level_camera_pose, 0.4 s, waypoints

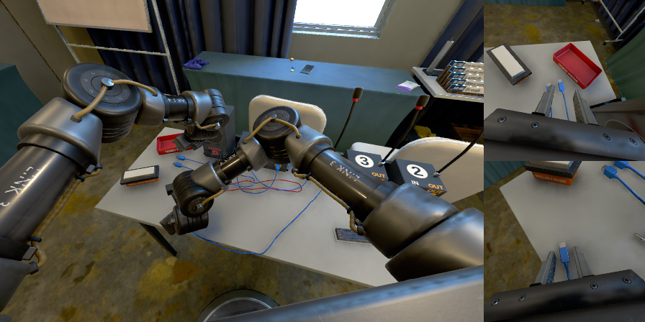R -228 591 288, -49 77 41, 64 0 76, 33. L -226 487 527, -54 73 43, 63 0 78, 36. Base. Head -9 48. Camera 611, 0 74 67, 100 0 0
R443648322451577541564500576033 L444622382446573543563500578036 B500500500 E500500

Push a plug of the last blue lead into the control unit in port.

R443648322451577541564500577000 E501500
